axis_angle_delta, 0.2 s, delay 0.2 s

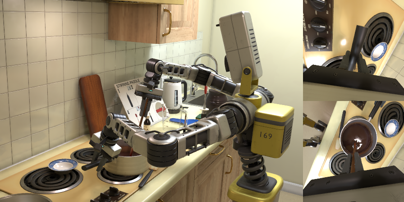R 441 131 240, 9 22 -97, 70 68 22, 9. L 465 402 93, 41 4 -91, 91 2 42, 23. Base. Camera -375 1341 673, 52 -81 -25, -83 -55 4

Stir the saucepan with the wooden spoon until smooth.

right position: -4.4 2.8 0.1; rotation: 0.46 0.85 0.26 4.8; gripper: 0.0
left position: 0.0 0.0 0.0; rotation: -0.35 -0.18 0.92 0.3; gripper: 1.7
base: 0.0 0.0 0.0
